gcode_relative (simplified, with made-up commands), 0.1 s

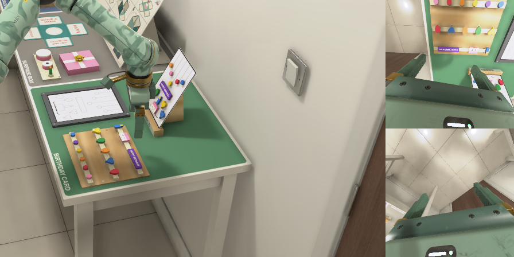R 537 -355 1045, 0 0 -100, 0 100 0, 110. L 440 445 967, -1 -1 -100, -32 95 -1, 110. Base. Camera 675 -858 1941, -5 80 -60, 99 14 10

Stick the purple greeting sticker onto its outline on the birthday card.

T2 G91 G1 X2.2 Y-0.2 Z-18.7 A0.1 B0.4 C2.3 S110.0
